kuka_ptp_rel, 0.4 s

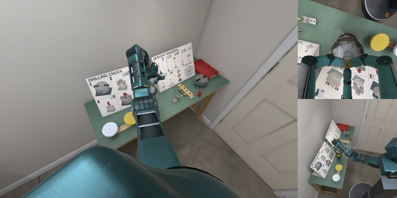R joints -56 59 55 -41 -104 -111, 455 439 267, 0 0 -100, -90 44 0, 18, tips 0 -17 136, 15 8 136, -15 9 136. Torso joints 717. Base. Head 46 52. Camera 82 54 825, 42 44 -79, 72 -69 0

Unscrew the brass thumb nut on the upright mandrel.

PTP_REL {A1 3.41, A2 -7.85, A3 17.57, A4 21.32, A5 12.14, A6 -40.31}
GRIP(3.0)
